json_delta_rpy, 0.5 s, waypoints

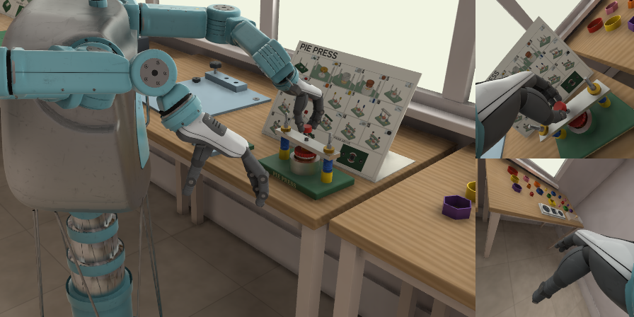R 270 -479 258, 0 0 -100, 96 -29 0, 96, tips 15 -12 123, 21 106 124, 4 106 125. L 550 26 147, 5 3 -100, -88 -48 -6, 20, tips 15 -28 125, 24 -63 125, 6 -63 126. Base. Camera 165 -1267 710, 14 89 -44, 99 -15 1

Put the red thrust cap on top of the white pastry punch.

{"right": {"position": {"x": 0.0, "y": 0.0, "z": -0.1}}, "left": {"position": {"x": 2.0, "y": -0.3, "z": -12.0}, "rotation": {"roll": 0.1, "pitch": 1.4, "yaw": 0.3}, "grip": 0.06, "thumb": {"thumb_x": 0.4, "thumb_y": -7.1, "thumb_z": -1.8}, "index": {"index_x": -0.4, "index_y": 1.2, "index_z": -0.1}, "middle": {"middle_x": -0.1, "middle_y": 4.8, "middle_z": -1.7}}, "base": {"forward": 0.1, "left": -0.4, "turn_left": 0.0}}
